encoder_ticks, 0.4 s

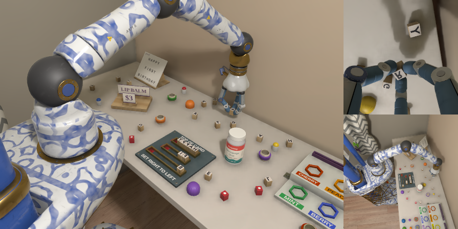R joints 18 63 -22 68 24 54 27, 568 -298 777, -1 -1 -100, 33 -94 1, 14, tips 0 -15 146, 10 6 146, -15 9 147. Torso joints 506. Base. Camera -340 -463 1361, 75 34 -56, 42 -91 0
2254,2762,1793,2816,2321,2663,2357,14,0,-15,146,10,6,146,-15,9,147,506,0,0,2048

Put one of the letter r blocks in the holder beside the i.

2277,2551,1860,3171,2243,2500,2029,0,0,-9,144,9,6,145,-9,2,143,506,0,0,2048
